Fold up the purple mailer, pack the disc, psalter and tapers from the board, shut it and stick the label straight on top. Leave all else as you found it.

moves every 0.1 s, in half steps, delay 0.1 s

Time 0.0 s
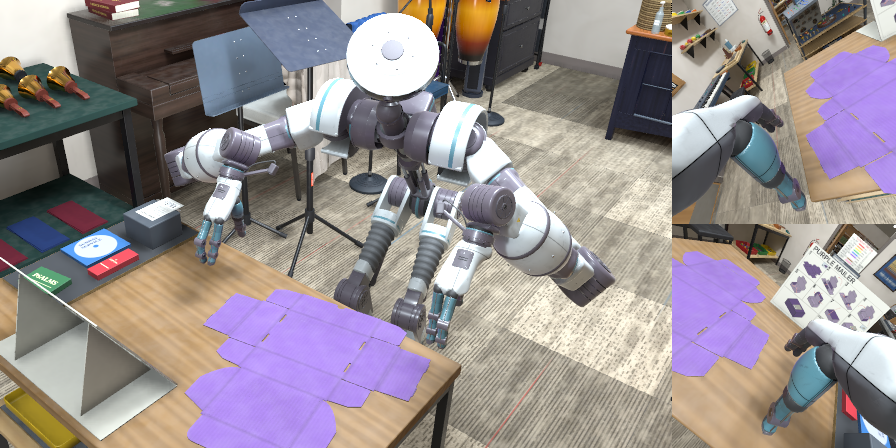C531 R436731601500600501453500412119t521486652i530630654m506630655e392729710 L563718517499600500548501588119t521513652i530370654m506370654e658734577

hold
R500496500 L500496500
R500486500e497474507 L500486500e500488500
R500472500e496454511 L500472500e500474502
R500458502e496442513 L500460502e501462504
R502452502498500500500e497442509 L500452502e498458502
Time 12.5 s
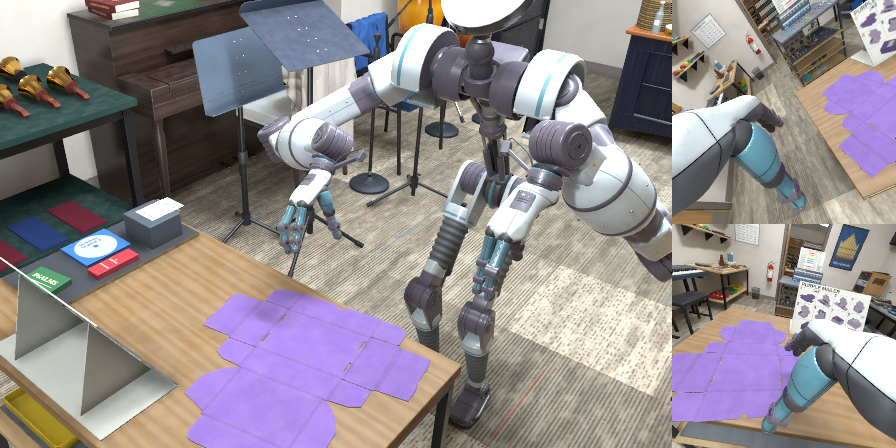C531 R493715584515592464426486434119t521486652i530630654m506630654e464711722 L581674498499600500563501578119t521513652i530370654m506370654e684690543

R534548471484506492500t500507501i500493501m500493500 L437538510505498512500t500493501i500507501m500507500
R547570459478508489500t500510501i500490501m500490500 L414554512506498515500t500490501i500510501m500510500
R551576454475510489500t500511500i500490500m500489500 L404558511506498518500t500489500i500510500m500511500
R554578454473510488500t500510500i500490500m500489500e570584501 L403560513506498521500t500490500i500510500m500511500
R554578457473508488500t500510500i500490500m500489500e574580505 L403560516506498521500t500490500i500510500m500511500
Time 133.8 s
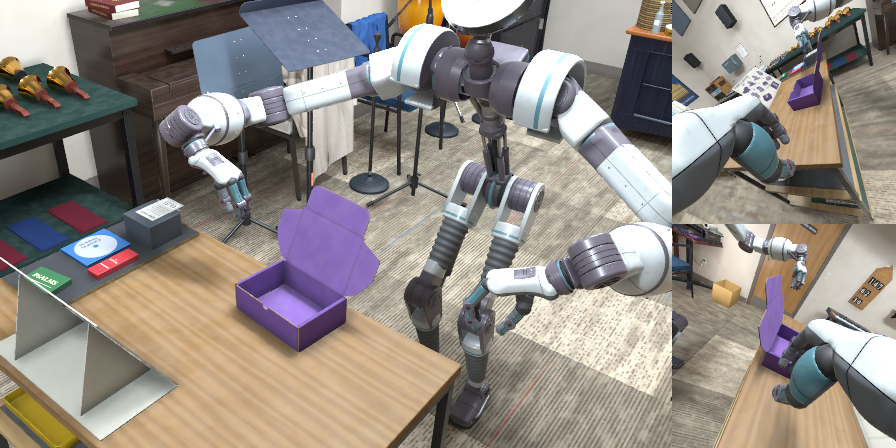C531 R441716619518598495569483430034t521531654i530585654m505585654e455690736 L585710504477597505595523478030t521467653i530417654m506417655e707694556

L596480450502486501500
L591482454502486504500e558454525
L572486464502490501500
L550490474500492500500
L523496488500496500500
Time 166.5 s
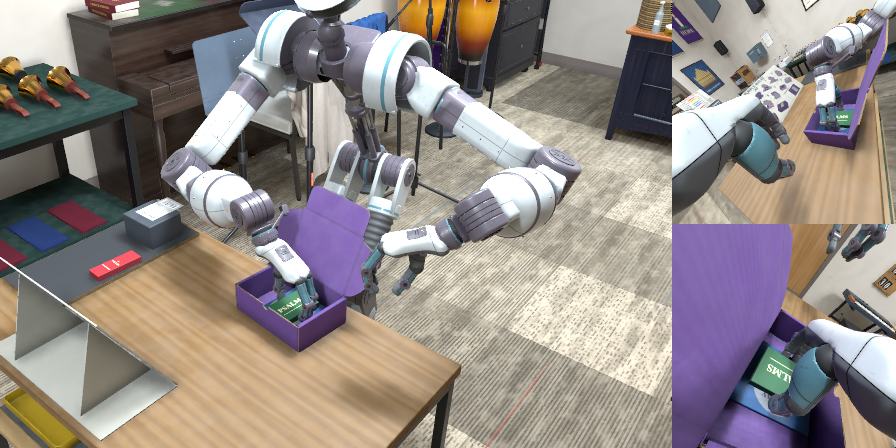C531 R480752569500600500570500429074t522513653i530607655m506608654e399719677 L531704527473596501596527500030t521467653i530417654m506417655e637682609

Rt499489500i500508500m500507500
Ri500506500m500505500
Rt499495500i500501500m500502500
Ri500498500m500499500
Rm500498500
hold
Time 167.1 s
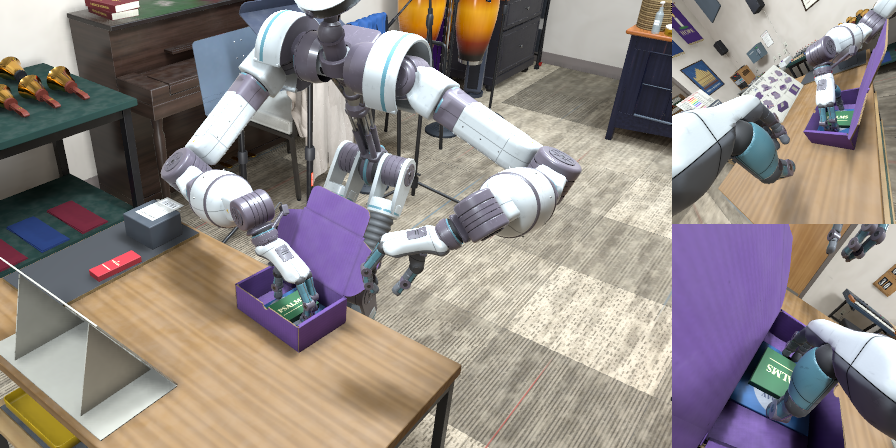C531 R480752569500600500570500429089t521504653i530613655m506613654e399719677 L531704527473596501596527500030t521467653i530417654m506417655e637682609

hold
R500490500
R500470500
R500444497
R494424494
R479420499
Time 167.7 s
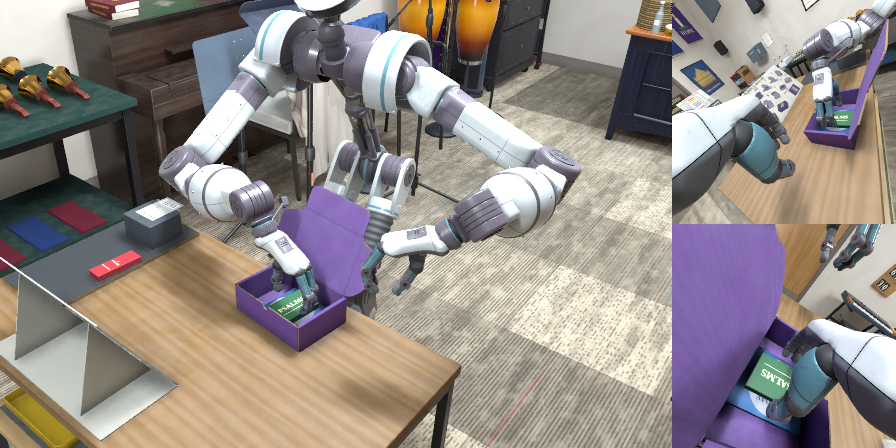C531 R480744568500600500570500429088t521504653i530612655m506612654e398717676 L531704527473596501596527500030t521467653i530417654m506417655e637682609

R452428508
R425450521
R407474531
R400492538503498500500
R398496540e442488561
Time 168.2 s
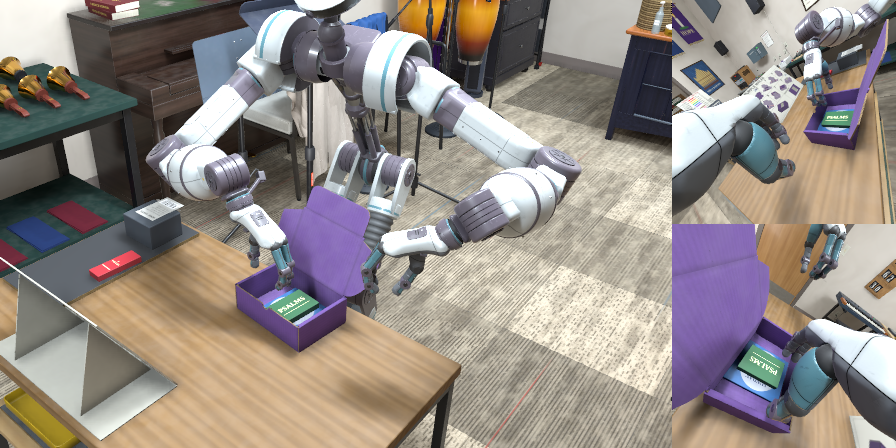C531 R463730573500600500570500429088t521504653i530612655m506612654e388710679 L531704527473596501596527500030t521467653i530417654m506417655e637682609

R398496537e443486562
R398496537500498500500e448486564
R397498538
R397496538
R397498538
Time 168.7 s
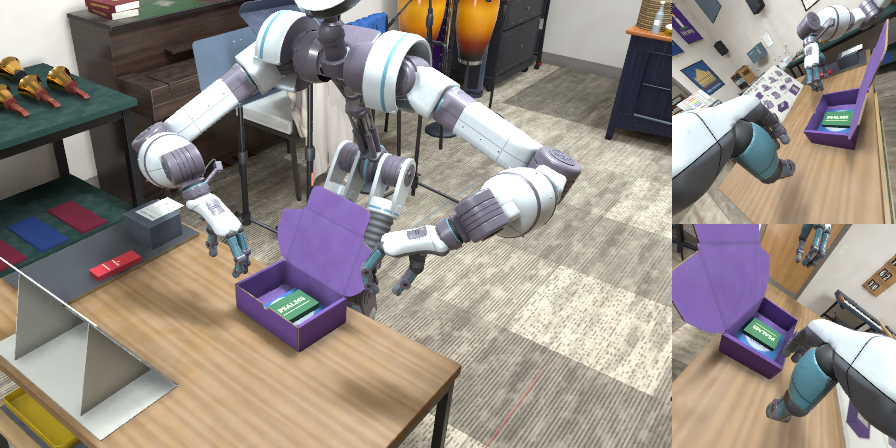C531 R437729583500600499571499430088t521504653i530612655m506612654e374707696 L531704527473596500596527500030t521467653i530417654m506417655e637682609

R398498537
R398498537501498501500
R398496537
R397496538
R397496538
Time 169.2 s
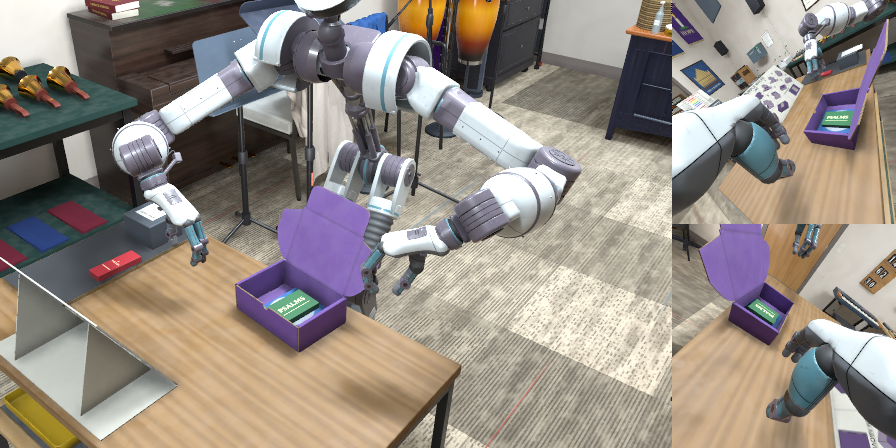C531 R410728593500600499572500431088t521504653i530612655m506612654e365704712 L531704527473596500596527500030t521467653i530417654m506417655e637682609

R398496537503498500500e475476548
R400496538e476474547
R398496537
R400498538
R400496538500498500500
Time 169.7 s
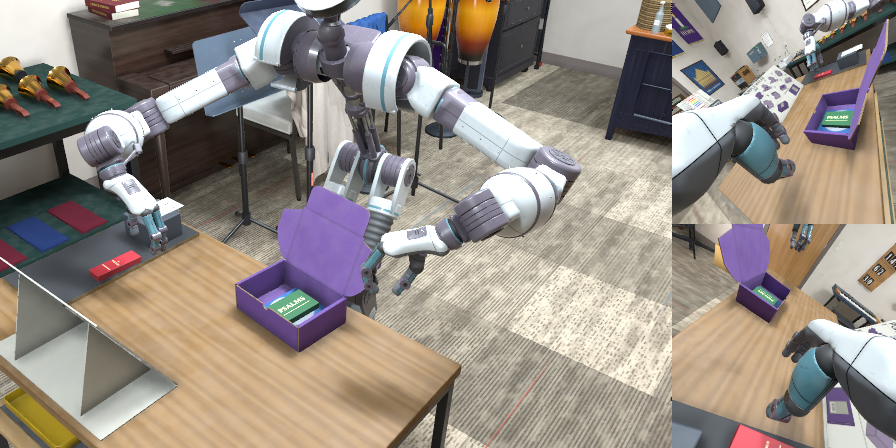C531 R383727603500600500573500431088t521504653i530612655m506612654e359699725 L531704527473596500596527500030t521467653i530417654m506417655e637682609

R401496537
R415496531
R439498521
R465500513
R487500504
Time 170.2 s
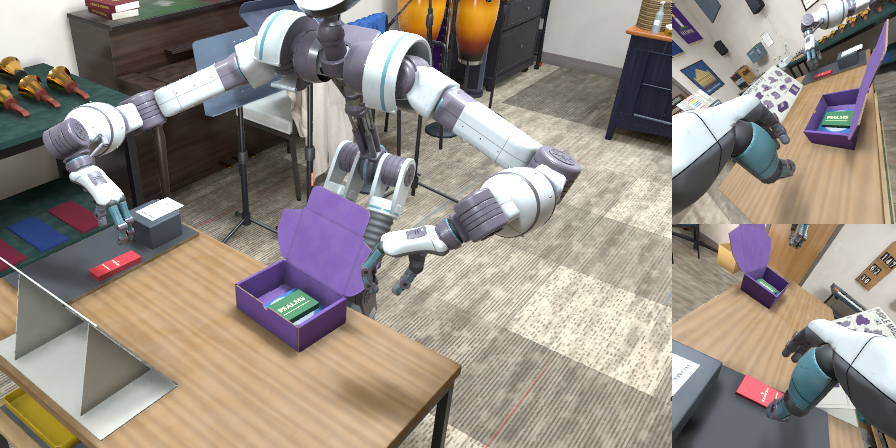C531 R362726611501600500573499432088t521504653i530612655m506612654e356696733 L531704527473596500596527500030t521467653i530417654m506417655e637682609

hold
hold
R500500500
R500504500t500501500i500498500m500498500
R499522499t500505500i500495500m500495500e500502503
R499542499t500508500i500492500m500492500
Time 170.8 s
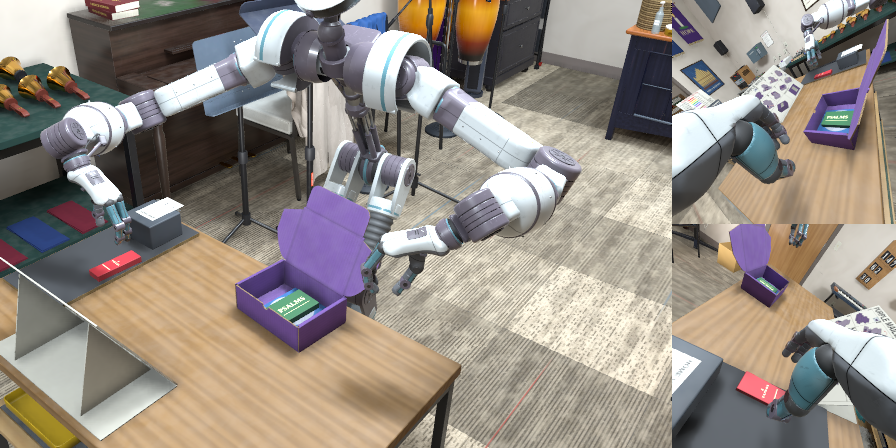C531 R361726611500600500573500432088t521504653i530612655m506612654e356695733 L531704527473596500596527500030t521467653i530417654m506417655e637681609

R499546499t500504500i500495500m500495500
R500538497t500504500i500495500m500495500
R500546497t500504500i500496500m500496500
R500558500m500497500
R500558500t500502500m500499500
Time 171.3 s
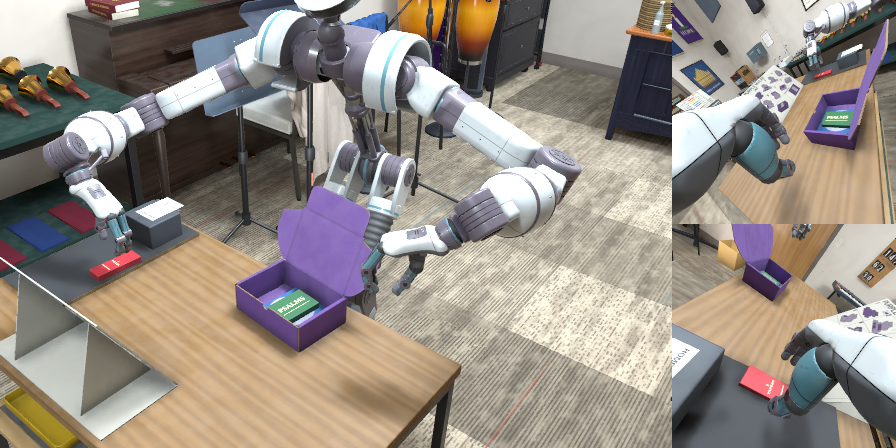C531 R361737611500600500573500432072t521511653i530603655m506603654e357699733 L531704527473596500596527500030t521467653i530417654m506417655e637682609

R499544501t500507500i500495500m500497500
R500536500t500499500i500499500m499500500
R500530500t500499500i500501500m499500500
R500528500t500498500m500501500
R501528501
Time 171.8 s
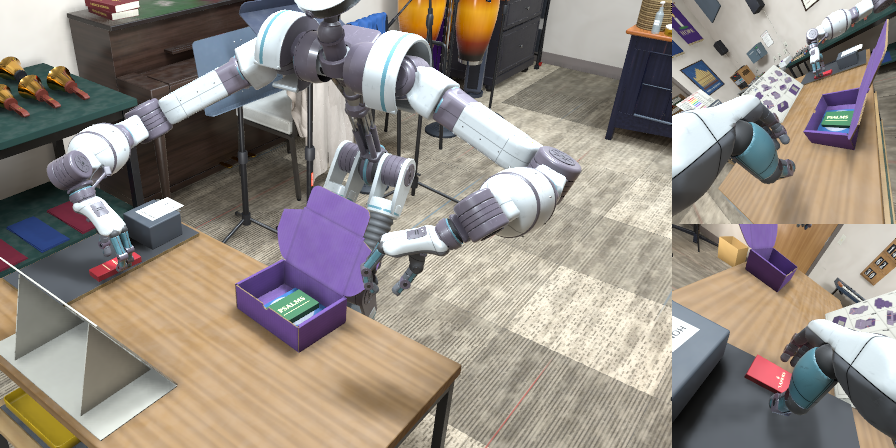C531 R361749611500600500573500432066t521514653i530600655m505601654e360703734 L531704527473596500596527500030t521467653i530417654m506417655e637682609

R500518500
R500506500
hold
hold
Rt500502500i500498500m500498500
Rt500506500i500495500m500495500
